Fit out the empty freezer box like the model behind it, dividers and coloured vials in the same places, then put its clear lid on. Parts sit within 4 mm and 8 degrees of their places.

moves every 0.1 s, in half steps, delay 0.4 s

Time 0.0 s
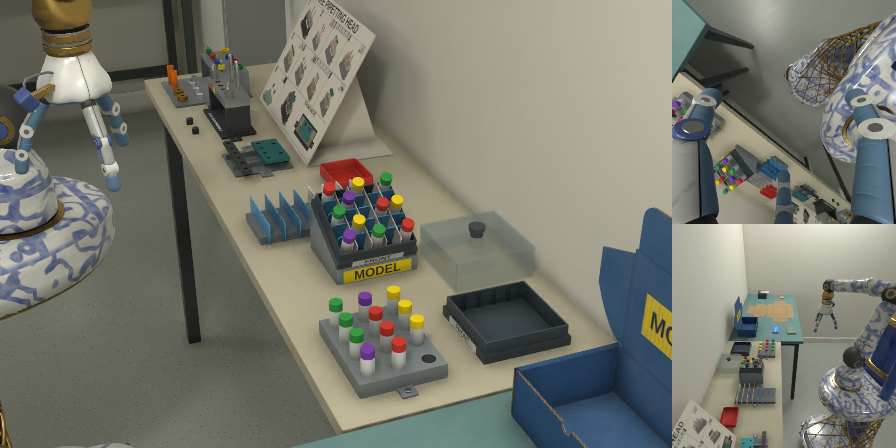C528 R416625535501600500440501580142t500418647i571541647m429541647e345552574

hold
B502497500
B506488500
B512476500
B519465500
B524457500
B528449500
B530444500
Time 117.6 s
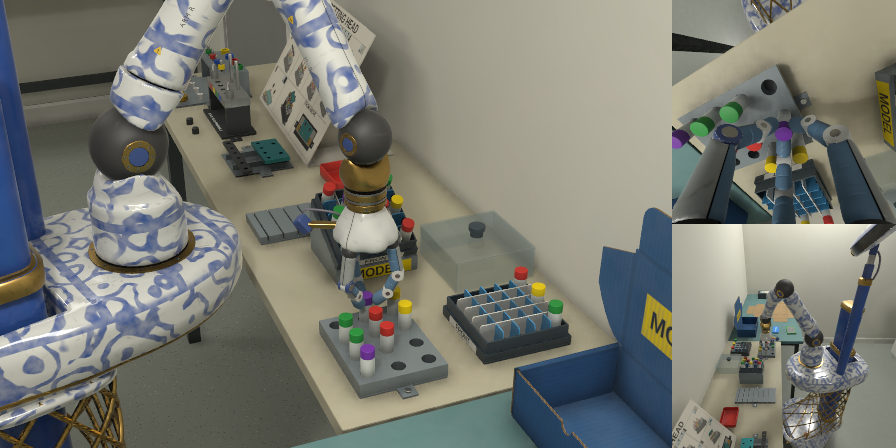C528 R508687549500600500559500581014t500485646i513507646m486508646e467561579

R548428488500490500500
R572436483500486503500
R592452482500482503500
R603466489500480500500
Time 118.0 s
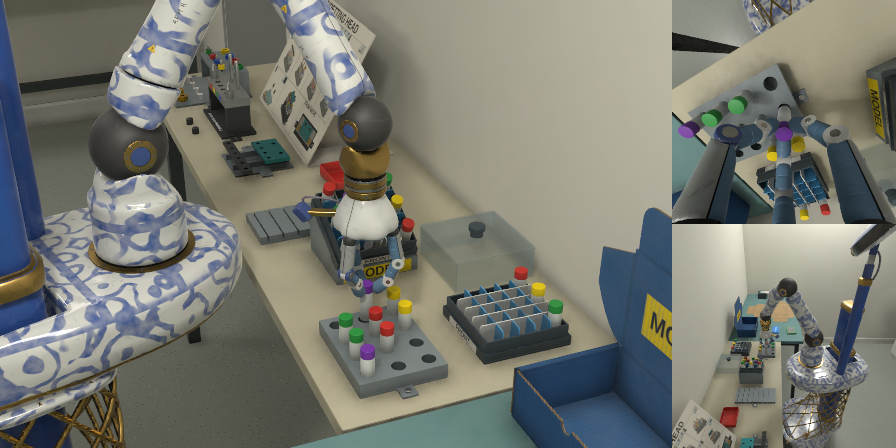C528 R510678548501600500559500581014t500485646i513507646m486508646e460557579

R605478500500480497500
R607488512500478497500e566548507
R607498522500478500500
R605502532500478500500
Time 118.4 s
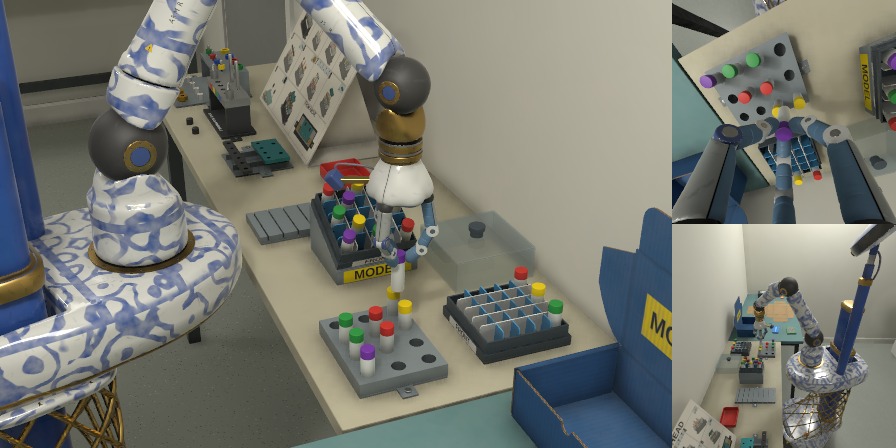C528 R525666545499600500549500587014t500485646i513507646m486508646e467561579

R599504542500480497500
R592508550500480497500
R570520543500484497500
R539534525
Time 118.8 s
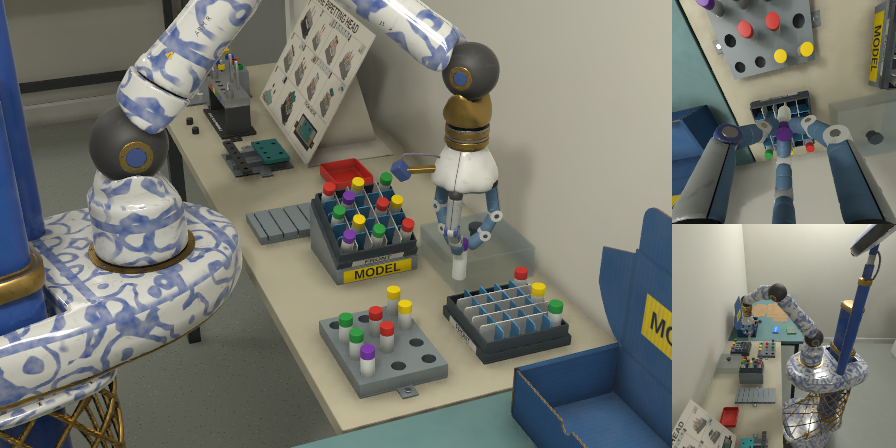C528 R548663548499600500535501594014t500485646i513507646m486508646e481572580

R512532508
R501518502502500499500
hold
hold
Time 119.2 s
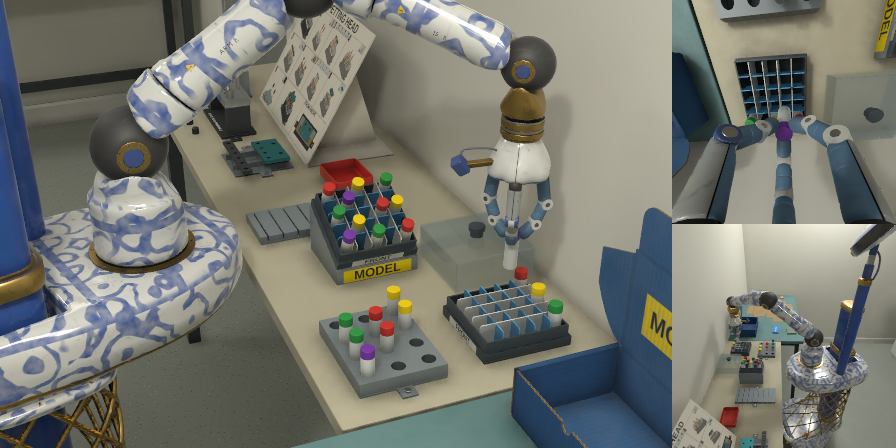C528 R565667557499600499523501597014t500485646i513507646m486508646e490582580

hold
R498518501
R497536500497500500500
R497540500e510518512
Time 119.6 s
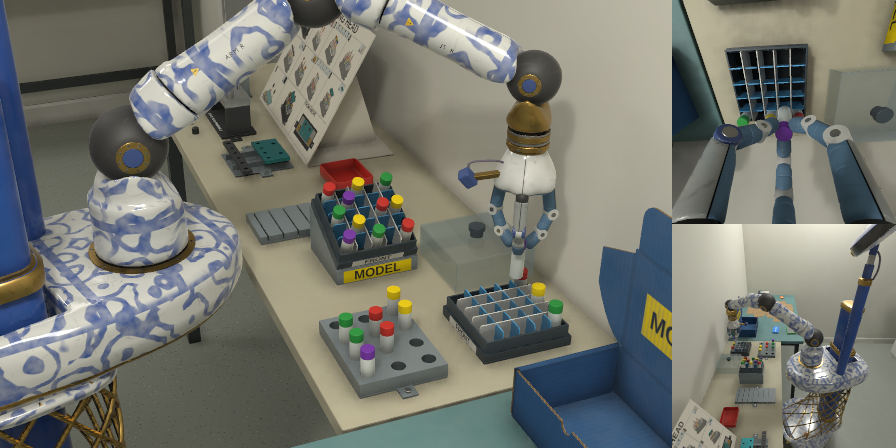C528 R565670557500600500523500597014t500485646i513507646m486508646e491583580

R500538500
R500542500
R499548498
R500542500
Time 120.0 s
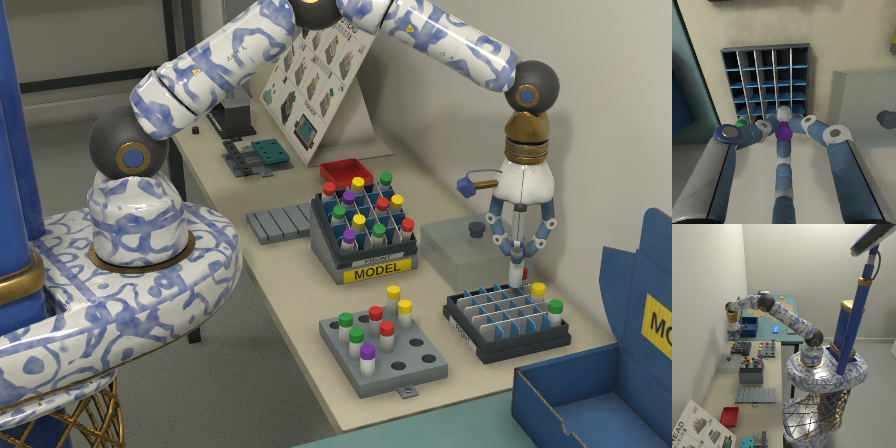C528 R565676557500600499523501597014t500485646i513507646m486508646e492585581

R500532500
R500516500
hold
hold
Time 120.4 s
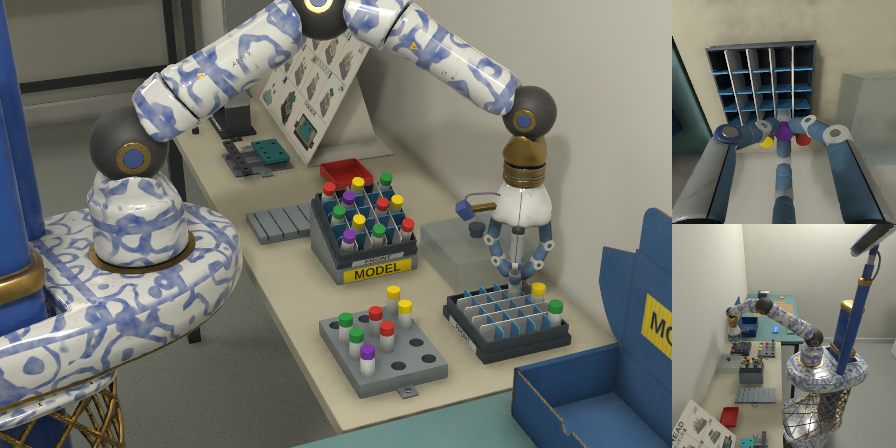C528 R565685558500600499523501597014t500485646i513507646m486508646e494589582

R500500500
Rt500510495i488493493m512493494
Rt500503499i496497498m504498498
Rt500499500i501500500m499500500
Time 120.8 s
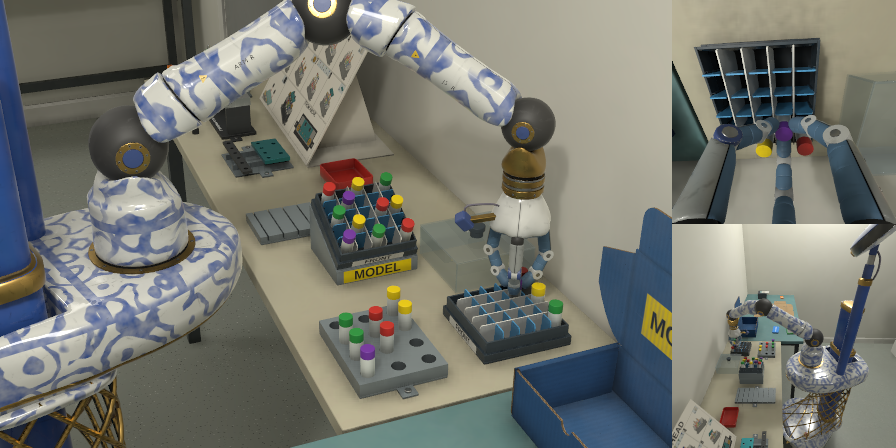C528 R565687558500600499523501597014t500485646i513507646m486508646e495589582

Rt500499500i501501500m499501500
Rt500498500i501501500m499501500
Rt500498500i502501500m498501500
Rt500495500i505503500m496502500
hold
Ri503502500
hold
R500496500
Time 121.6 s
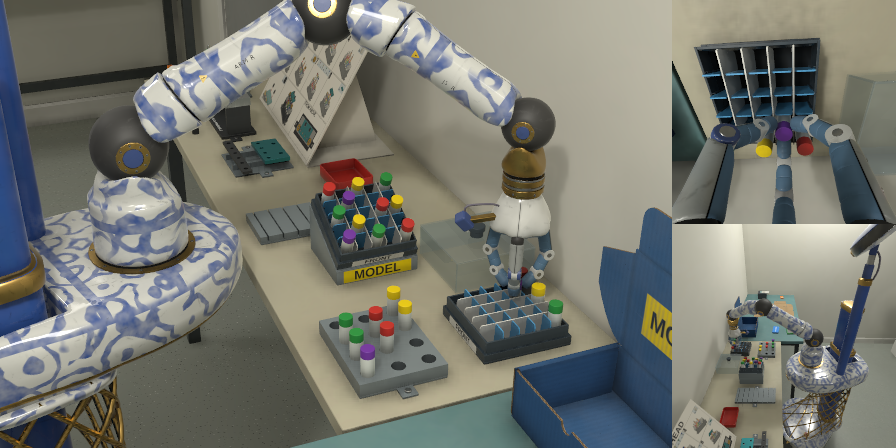C528 R565687558500600499523501597021t500482647i516509647m484510646e495590582

R500476500
R496456498
R470450489500498500500
R437458478500496500500
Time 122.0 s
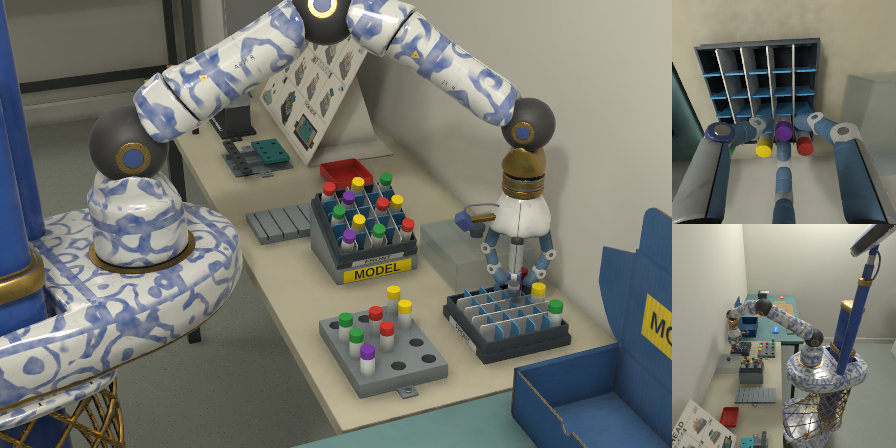C528 R565686558500600499523501597028t500478647i520511647m481511647e495589582

R415474470501494502500e450436500
R406488467501494502500
R403496466501494502500
R399498465501494502500
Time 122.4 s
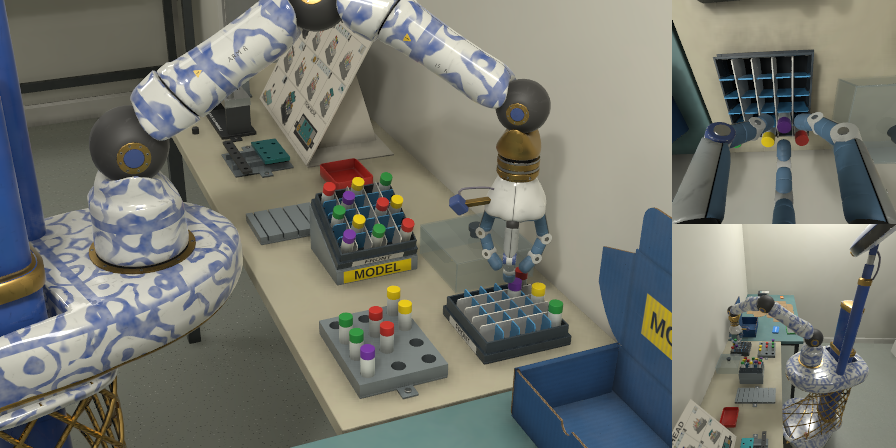C528 R558678555501600499522501598028t500478647i520511647m480511647e489580581

R401500466500494503500
R408506468500494503500
R432526476
R459544485500498500500
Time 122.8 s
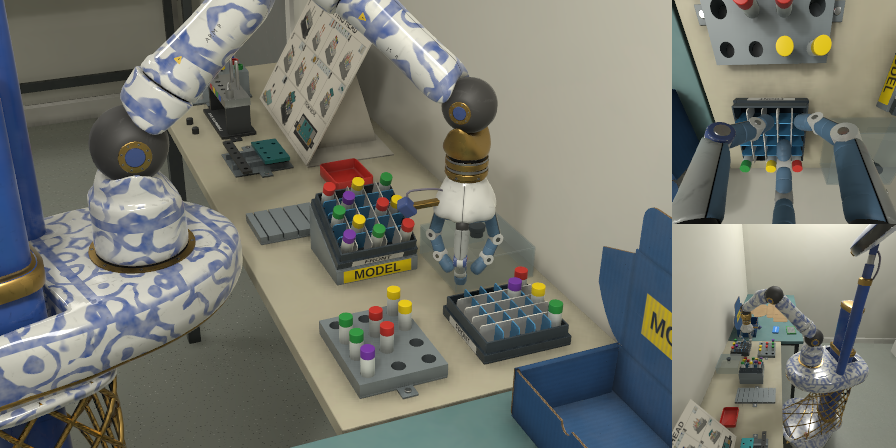C528 R538676548501600500517500598028t500478647i520511647m480511647e477568579

R482548494e521516500
R495538497e524518503
R500522500
hold
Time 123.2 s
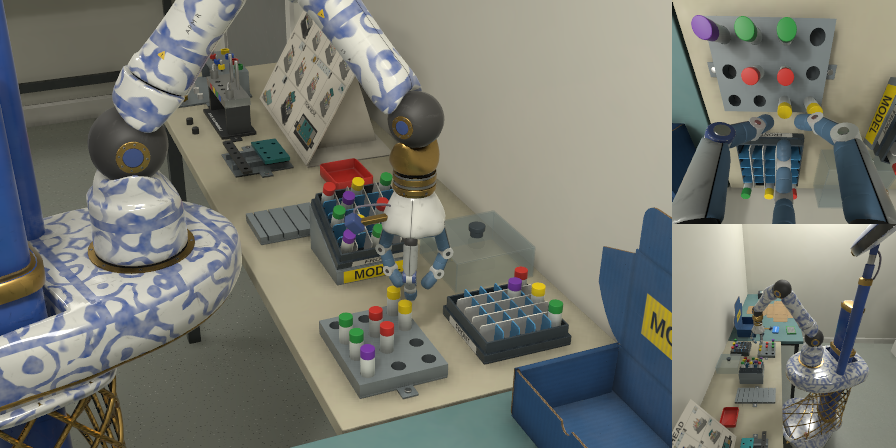C528 R523681543501600500514500599028t500478647i520511647m480511647e472563575

hold
hold
Rt500505500i495497500m504498500
R500500500
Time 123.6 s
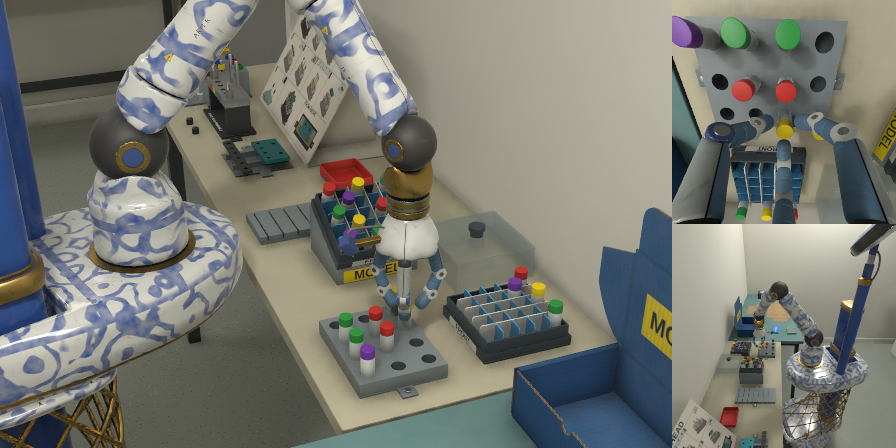C528 R523687543501600500514500599028t500478647i520511647m480511647e475566575

Rt500505500i495497500m504498500
Rt500505500i495497500m504498500
Rt500503500i499500500m504498500
Rt500500499m504497500
Rt500505497i492495496m506497497
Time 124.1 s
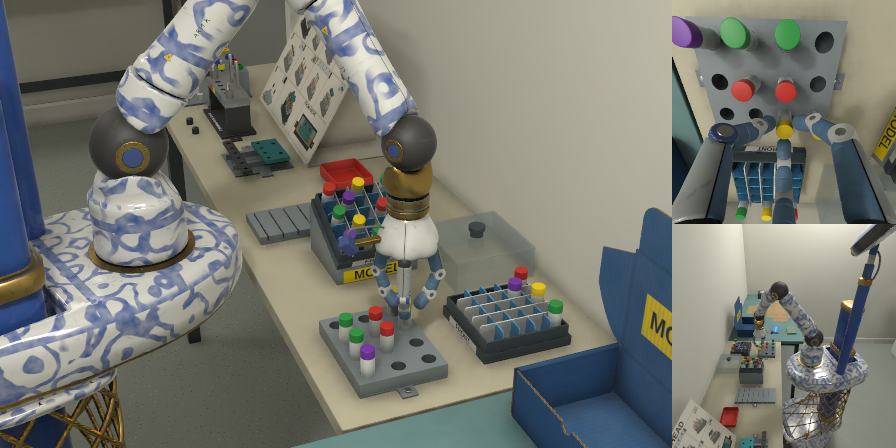C528 R523687543501600500514500599019t500483647i515509647m484509647e475566575

Rt500510496i487492493m510494494
R500488500t500511495i486492492m510494493
R500466500t500510496i487492493m510494494
R504444499500498500500
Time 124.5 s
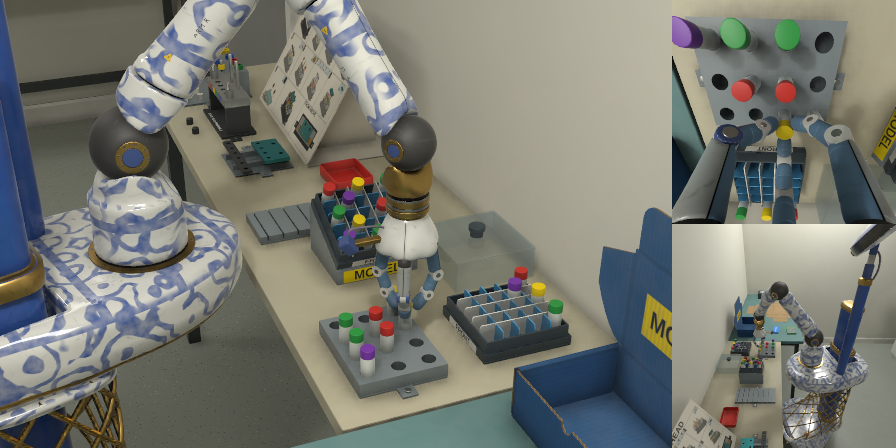C528 R523687543501600500514500599017t500483647i515509648m486508647e475566575

R516428497500496500500
R536426496501494502500t500511495i486491492m512493493
R559430492500488503500t500512494i484490491m514492492
R580446490498484501500t500513494i483489490m515491491
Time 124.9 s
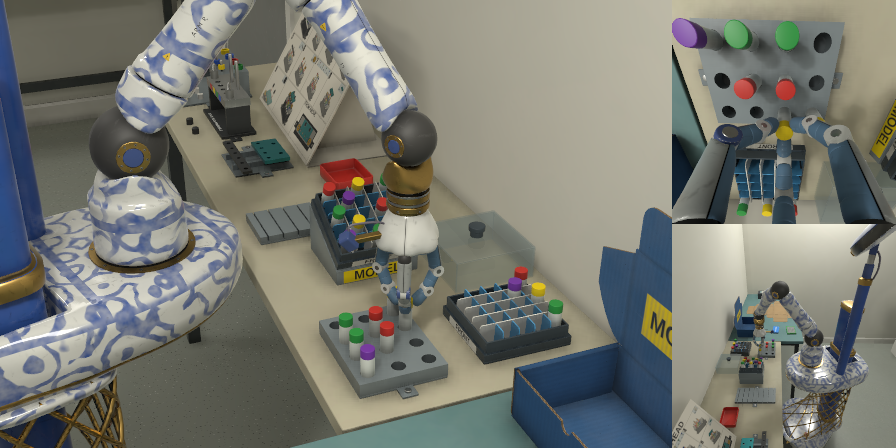C528 R523680543501600500514500599015t500485646i514508647m486508646e472563575

R593462489500482500500
R599480487500480500500
R603492486500480500500e568560487
R602504487500480497500e570566483
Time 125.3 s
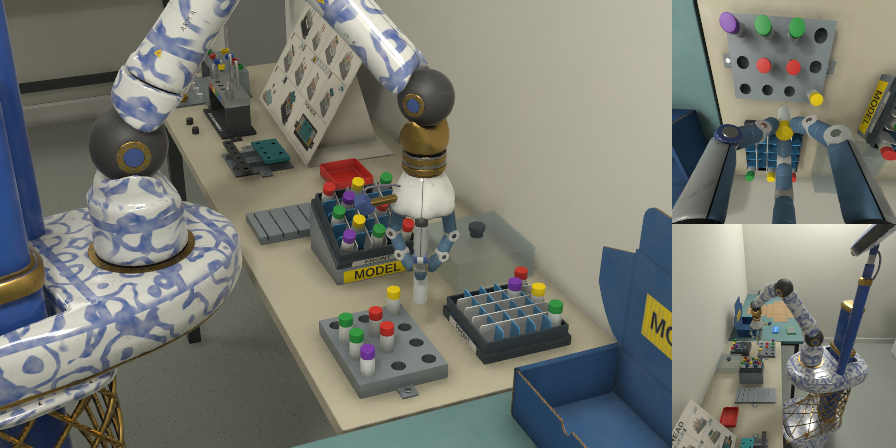C528 R532667541500600500508500600014t500485646i513508647m487508646e472563575

R597512488500480497500
R573522491500484497500
R539534496
R511532501
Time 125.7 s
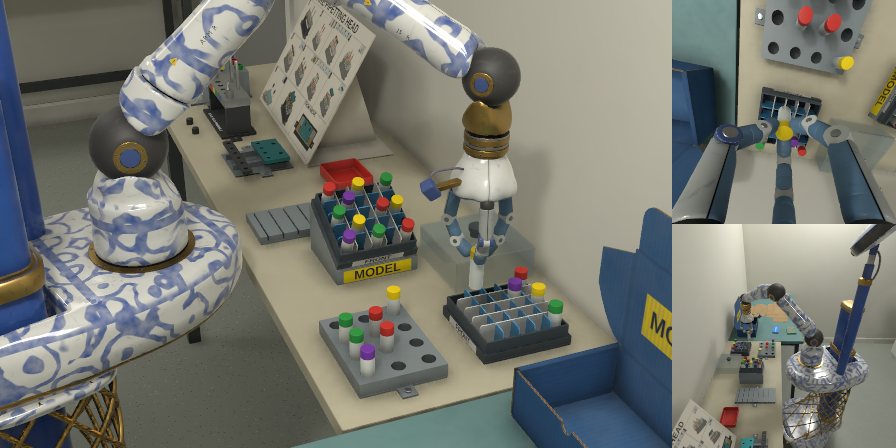C528 R553663539499600500493500600014t500485646i513508647m487508646e486575572

R502518499t500511495i486490492m513493493
Rt500509496i488491494m510495495
hold
Ri488491493m510494495
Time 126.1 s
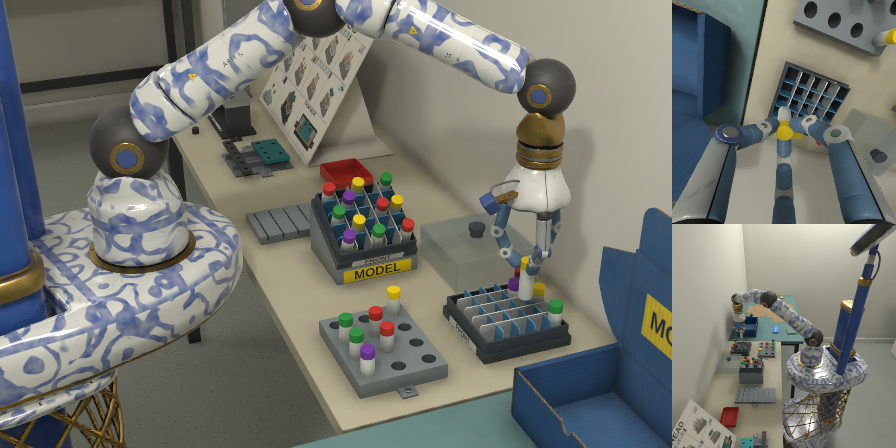C528 R565668538500600500485500599014t500485646i513508647m487508646e493584568

R498508501498500501500
R498526501497500505500
R500538500495500507500
R500538500
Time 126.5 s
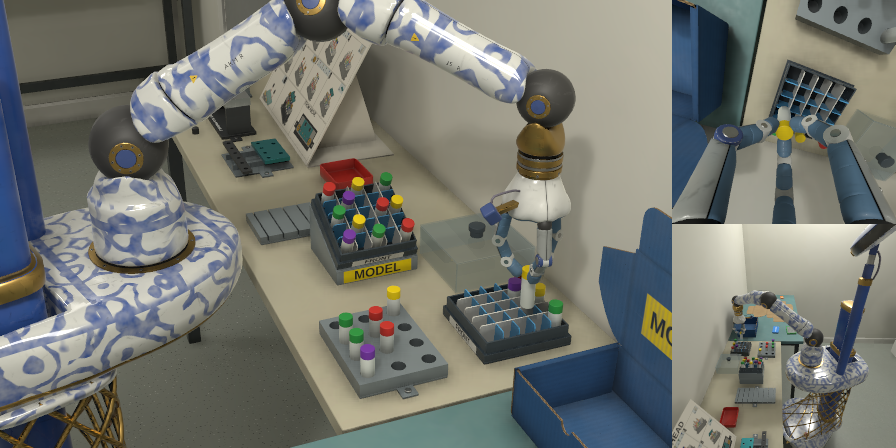C528 R565670537500600500485500599015t500485647i514508647m487508646e493584568

R500538500
R499546498
R500548500
R500538500
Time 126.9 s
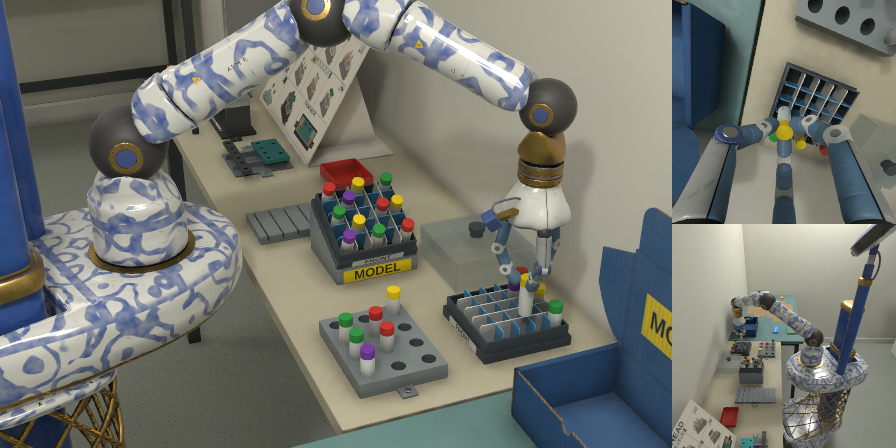C528 R565675537497600498485502599015t500485647i514508647m487508646e496588569

R500522500
R500508500
R498502501
hold
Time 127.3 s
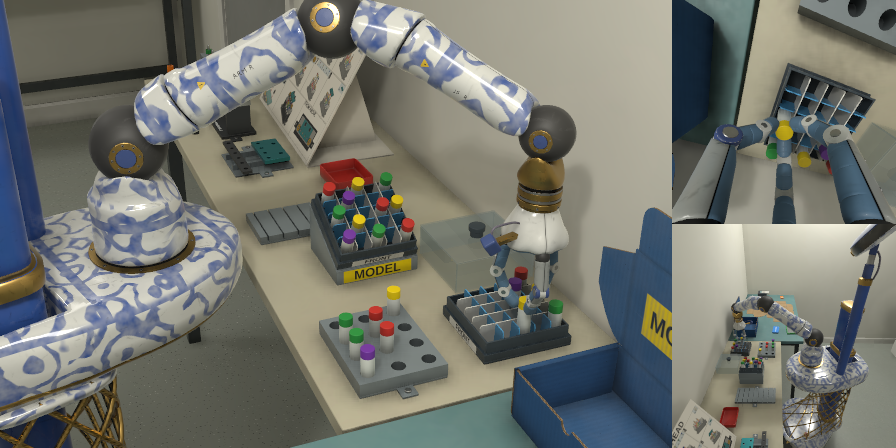C528 R565685537497600498485502599015t500485647i514508647m487508646e498592569

hold
Rt500505498i494495497m505497498
Rt500501500i499500500m501500500
Rt500499500i501500500m499500500
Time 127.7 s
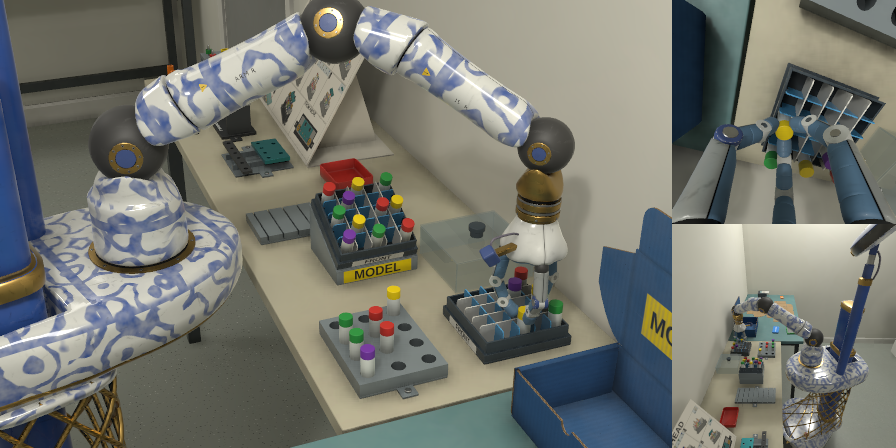C528 R565687537497600497485502599015t500485647i514508647m487508646e498592569

Rt500498500i501501500m499501500
Rt500498499i502501499m498501499
Rt500497499i502501499m498501499
Rt500495500i505503500m495503500
Ri503502500m496502501
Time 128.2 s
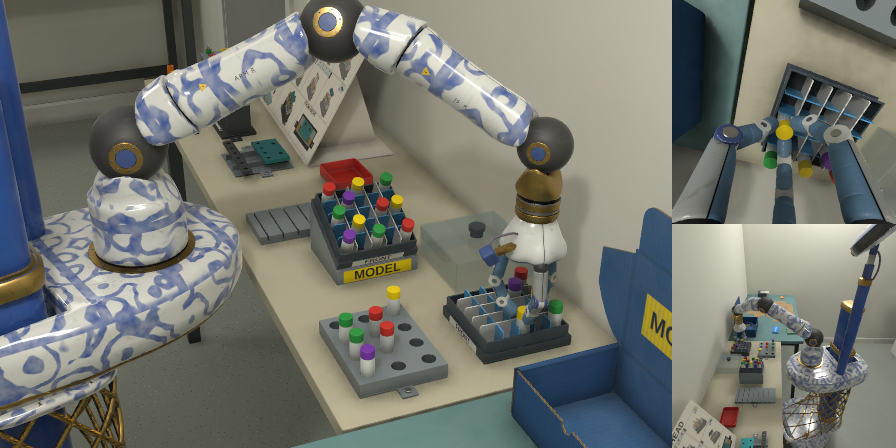C528 R565686537497600497485502599018t500483647i516509648m485509647e498592569

hold
hold
R500486500
R500460500
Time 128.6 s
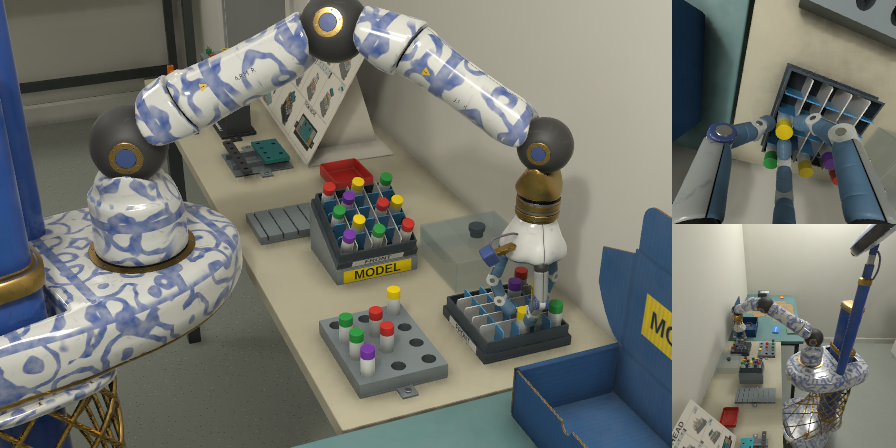C528 R565687537497600497485502599028t500478647i519511647m481511646e498592569

R479448497e478464511
R441456489502504499500
R411472484502508499500
R395484481502510499500
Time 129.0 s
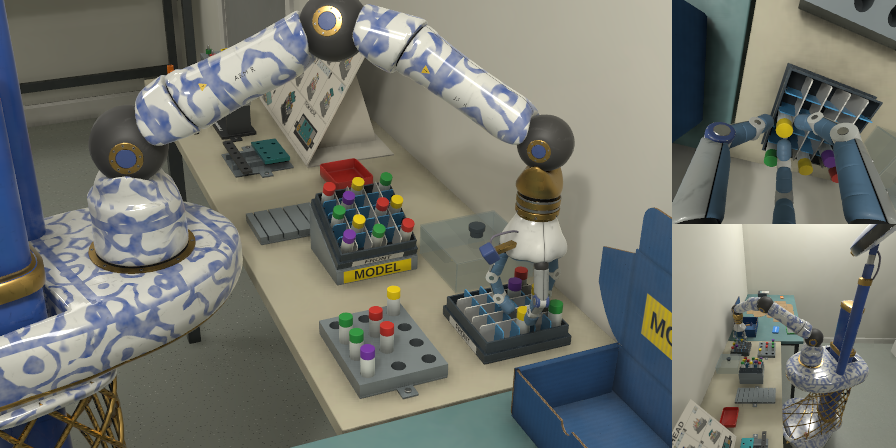C528 R565683537497600497485502599029t500478647i519511647m481511647e497590569

R389494481502508499500
R388498482502508499500
R388500482501510502500e443450498
R389500481501510502500e445456497
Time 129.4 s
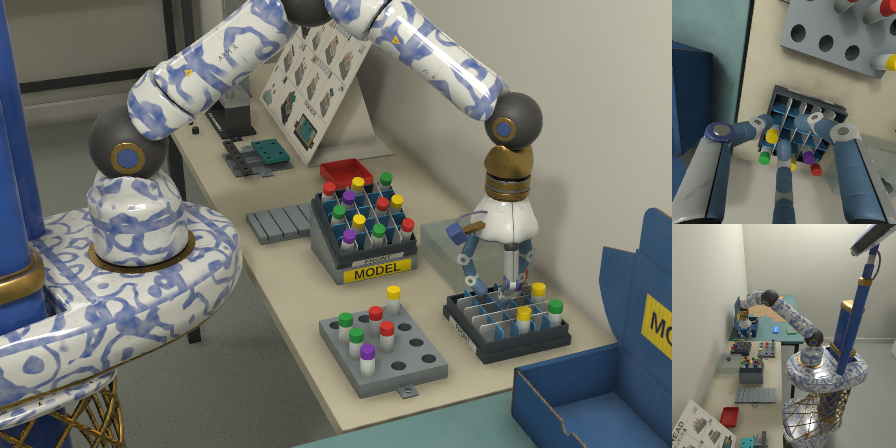C528 R549676535499600498489502599029t500478647i519511647m481511647e486576571

R405514484501508502500
R430534488
R459548492501502502500
R485546497
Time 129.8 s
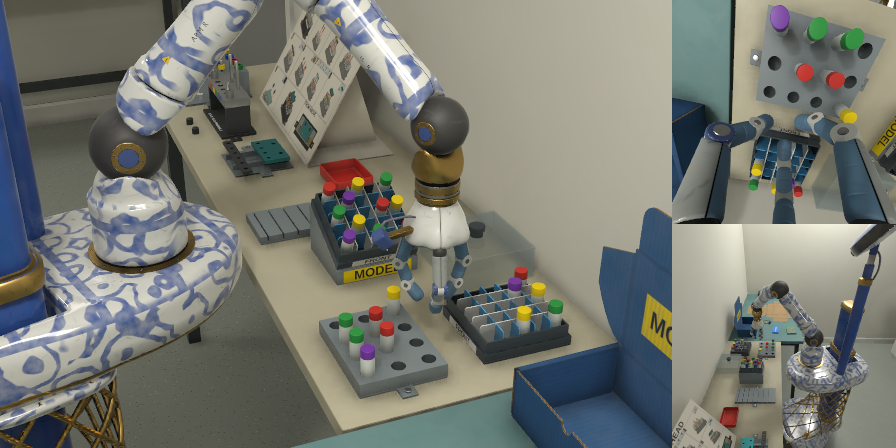C528 R523676530500600500497500600029t500478647i519511647m481511647e474564569

R496532498
R500514500
hold
R500500500
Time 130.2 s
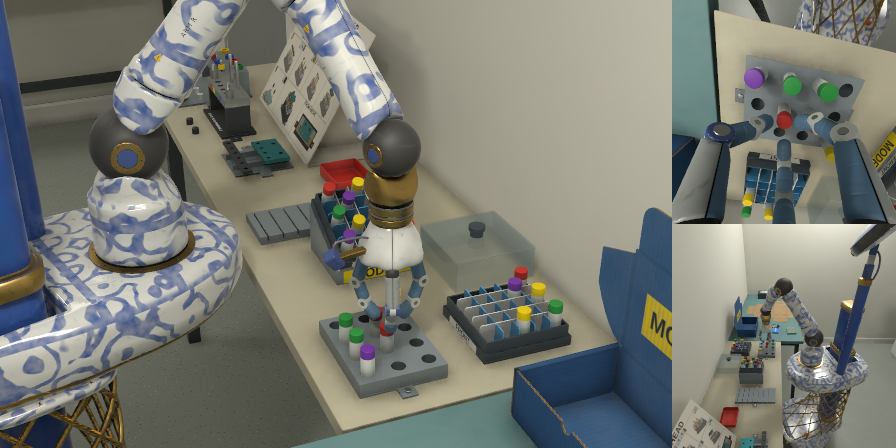C528 R516685529500600500498500600029t500478647i519511647m481511647e473563566

hold
Rt500506500i495497500m504497500
hold
Rt500506500i495497500m505497500
Rt500506500i495497500m505497500
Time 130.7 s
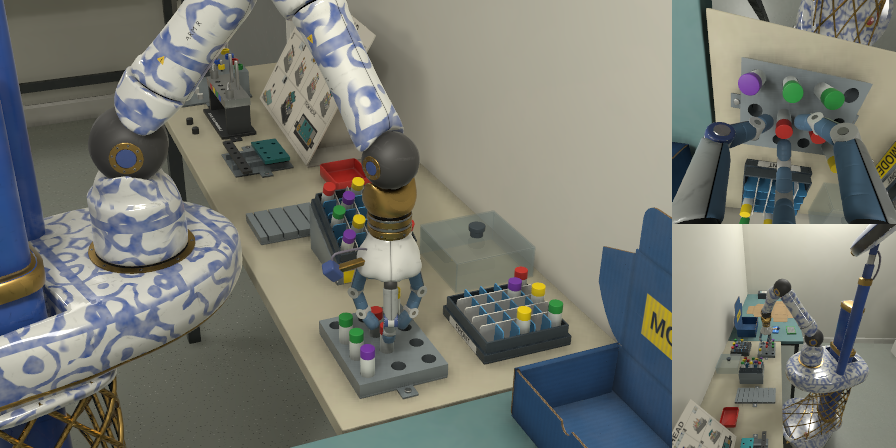C528 R516687529500600500498500600029t500478647i519511647m481511647e474564566

Rt500501500i499499500m505497500
Rt500502499i497498499m502499499
Rt500507497i491494495m507496496
Rt500512494i485491491m512493492
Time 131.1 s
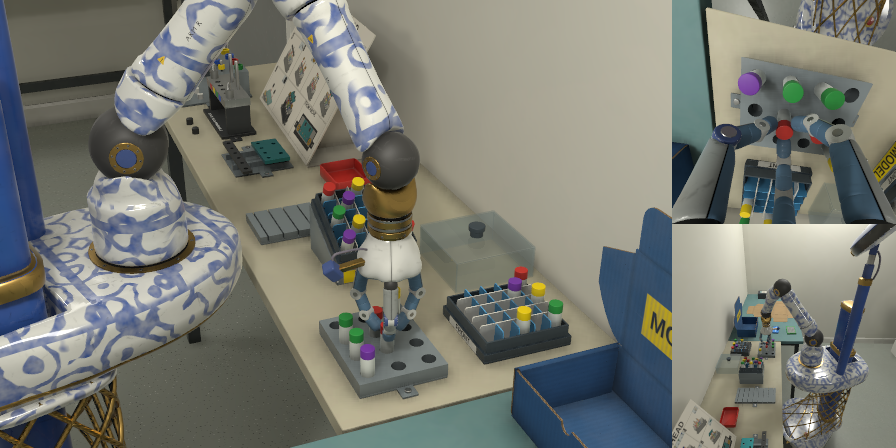C528 R516687529500600500498500600017t500484647i515509648m485508647e474564566

R500488500i486492492m512494493
R500466500i487492493
R507442502500504500500
R518428506500508500500
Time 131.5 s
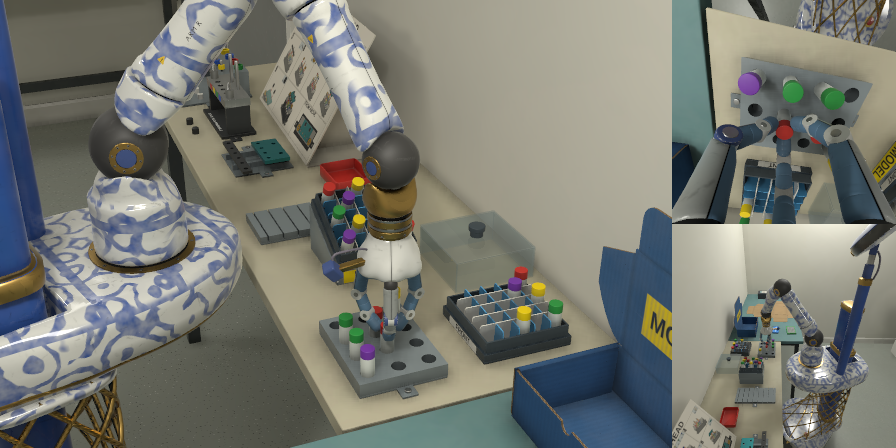C528 R516686529500600500498500600015t500485647i514508647m487507646e474564566

R540426510500516500500i487491492m512493493
R562434518500526500500t500512494i485490491m514492492e505506527
R579448522498534501500t500513494i483489490m515492491
R584464526498536501500m516491491
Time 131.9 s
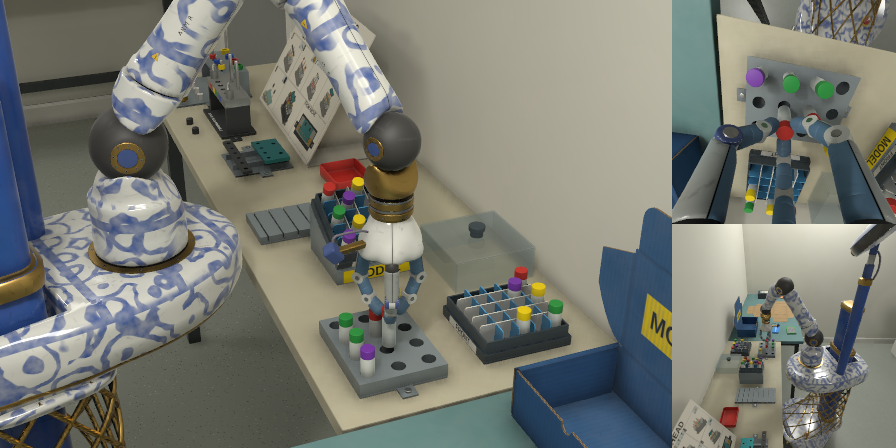C528 R517676530500600500501500600014t500485647i514509647m487507646e469560568

R587480526500538500500
R586492527502538499500m516492491
R586498527500536497500
R583500524499536498500
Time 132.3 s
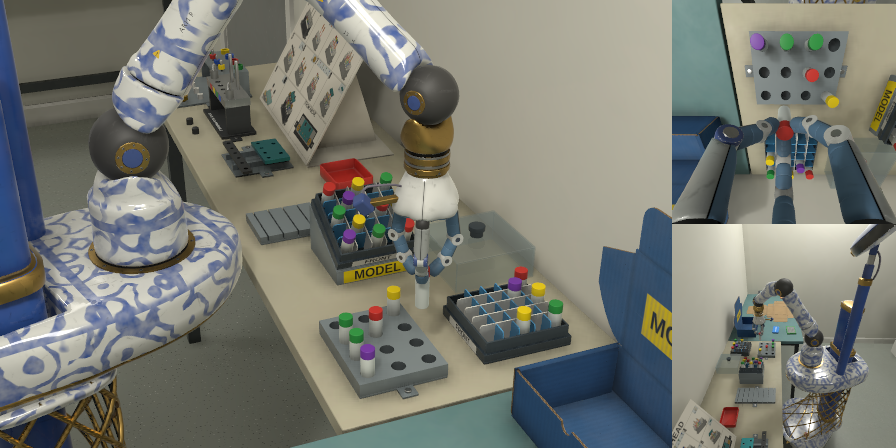C528 R532664534499600500523500597014t500485647i514509647m487507646e472563573

R583504524499536498500
R583510524500534497500
R562520518500526497500
R532532510502514499500e528536505
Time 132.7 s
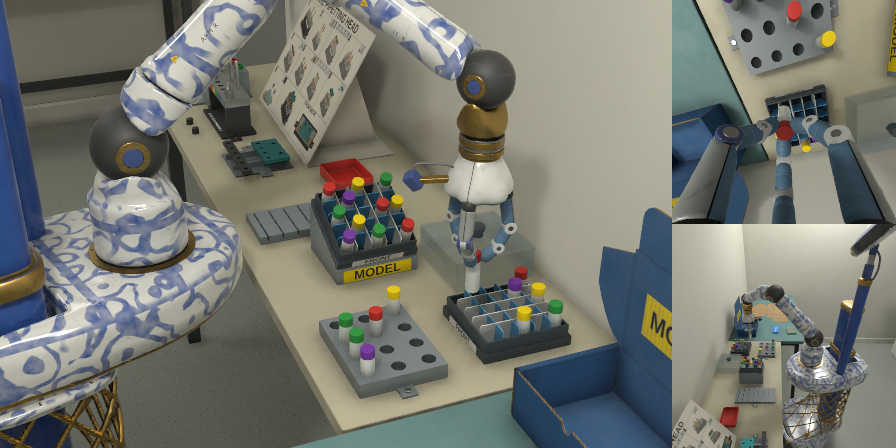C528 R550663539499600500548501588014t500485647i514509647m487507646e483573576

R510532502502506499500
Rt500509495i488491493m511495494
R499504498
hold
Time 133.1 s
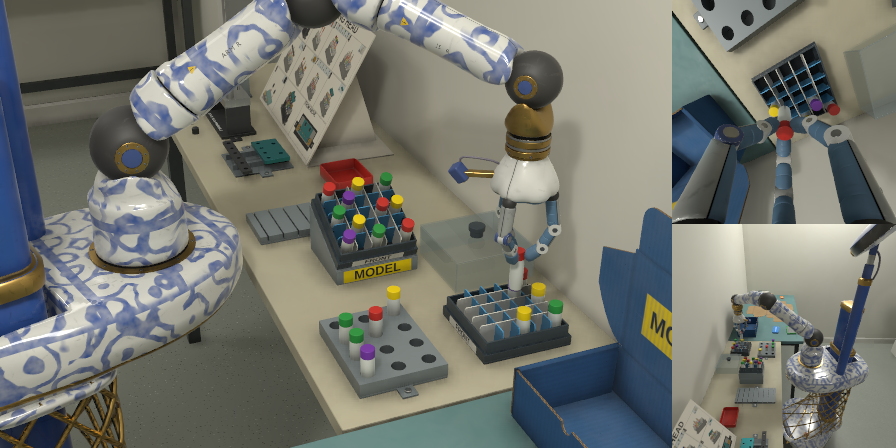C528 R563668543499600500564500577014t500485647i514509647m487507646e492584577

Rt500510496
R500508500
R500526500503500503500
R499538498504500505500
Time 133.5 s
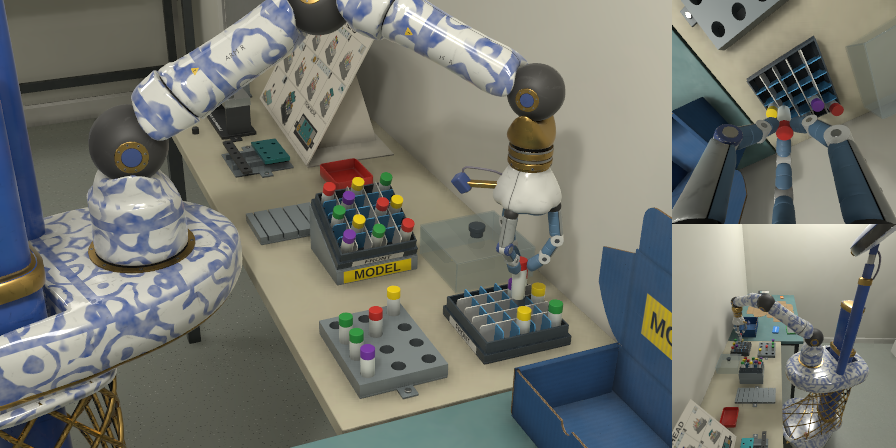C528 R563670543500600500565500576015t500485646i514508647m487507646e493585577

R499538498
R499540498
R500546500
R501546502
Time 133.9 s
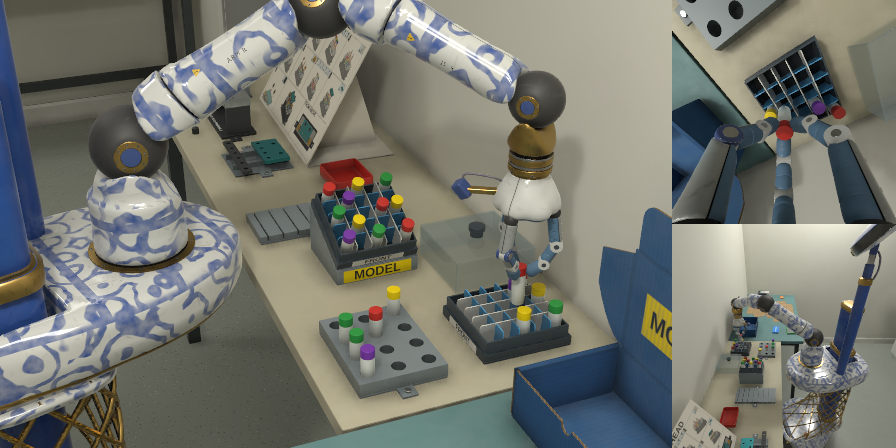C528 R563674543498600502565500576015t500485647i514508647m487507646e494587576

R498538501
R497524500
hold
R500502500
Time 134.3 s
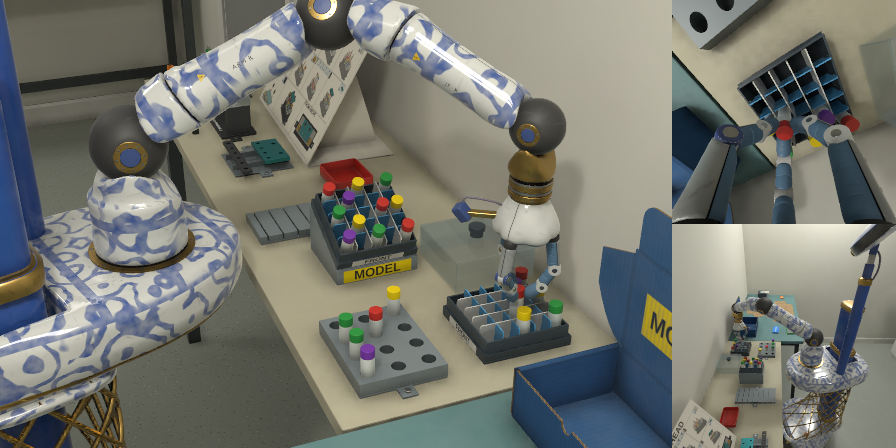C528 R563684543498600502565500576015t500485647i514508647m487507646e497591576

hold
hold
Rt500505498i494495497m506497498
Rt500501500i499500500m501500500
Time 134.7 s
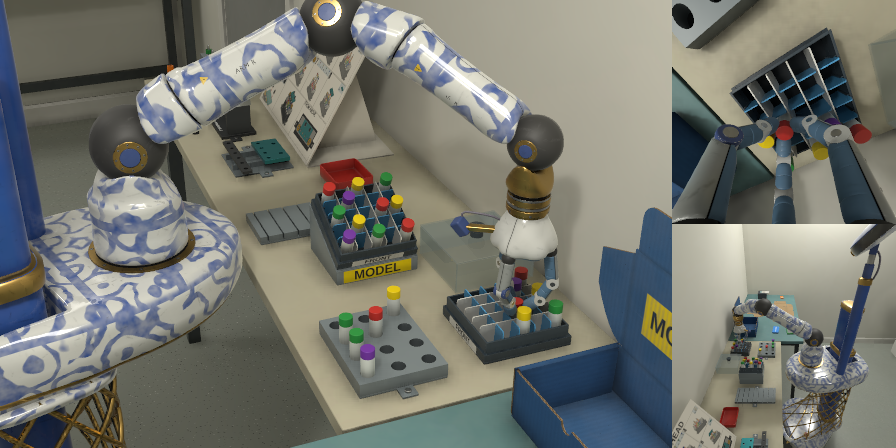C528 R563687543498600502565500576015t500485647i514508647m487508646e497592576

Rt500499500i501500500m499500500
Rt500498500i501501500m499501500
Rt500498499i501501499m498501499
Rt500497499i502501499m498501499
Rt500495500i504502500m495503500
Rm496502501
Ri502501500
Rt500499500
